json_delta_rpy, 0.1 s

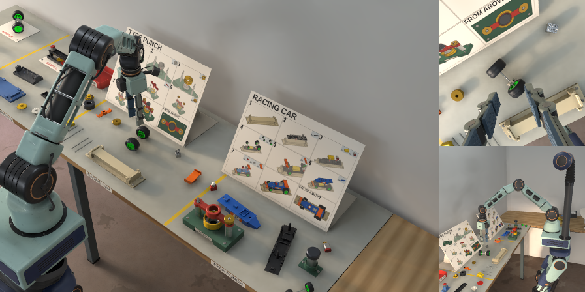R 574 168 140, 0 0 -100, -31 -95 0, 44. Base. Camera -517 -988 1414, 60 44 -67, 60 -80 2

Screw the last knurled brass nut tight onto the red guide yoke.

{"arm": {"position": {"x": 5.7, "y": 20.6, "z": -4.8}, "rotation": {"roll": -0.2, "pitch": 0.3, "yaw": 8.3}}}
